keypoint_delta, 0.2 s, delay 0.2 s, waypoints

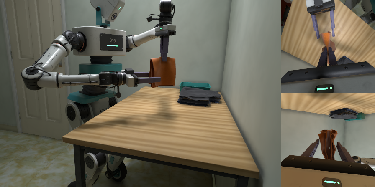R 73 129 971, 92 0 40, -39 -18 90, 78. L 122 37 999, 0 100 0, -40 0 92, 8. Base. Camera 1120, 0 22 98, 100 -2 0

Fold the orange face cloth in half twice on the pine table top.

R498504500497504510505497491 L500501500501499497497499505 B500500500
